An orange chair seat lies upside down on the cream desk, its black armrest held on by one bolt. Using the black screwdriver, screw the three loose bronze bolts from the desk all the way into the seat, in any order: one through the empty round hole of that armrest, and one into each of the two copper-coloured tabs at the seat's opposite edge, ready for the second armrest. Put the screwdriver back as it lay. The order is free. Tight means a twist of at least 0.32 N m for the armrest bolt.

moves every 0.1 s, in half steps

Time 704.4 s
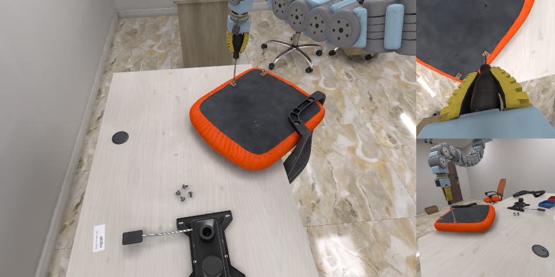C551 R526650487500600500401500484018e557582439

R498500500500394500500
R500498502500396500500
R500500500500396500500
R498500500500394500500
R500498502502394500500
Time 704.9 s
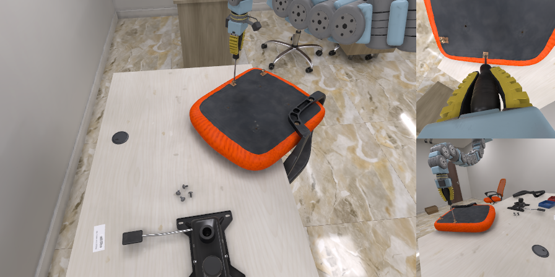C551 R525650487500600500462500407018e557581440

R498498500500394500500
R500500500500394500500
R500498502500396500500
R502500500500396500500
R500500500500392500500
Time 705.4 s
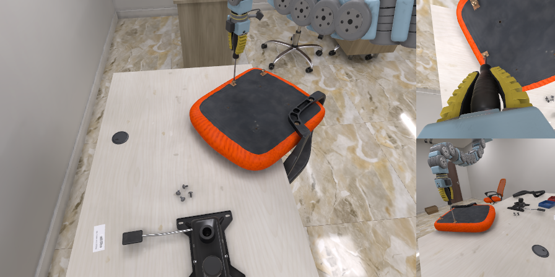C551 R525650488500600500559500419018e558580441

R500502500500390500500
R500500500500388500500
R500498500500402502500e506496503
R500498500500446502500
hold
